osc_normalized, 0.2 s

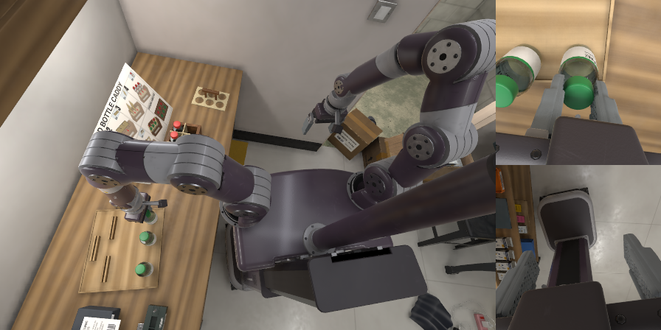R 326 -126 334, 0 0 -100, 0 -100 0, 94. L 134 521 107, 0 0 -100, 97 -25 0, 31. Base. Camera -103 275 1019, 40 -16 -90, -13 -98 12

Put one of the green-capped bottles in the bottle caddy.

[0.000, 0.000, 0.000, 0.000, 0.000, 0.000, -1.00, 0.000, 0.002, 0.166, 0.000, 0.000, 0.000, 1.00, 0.000, 0.000, 0.000]
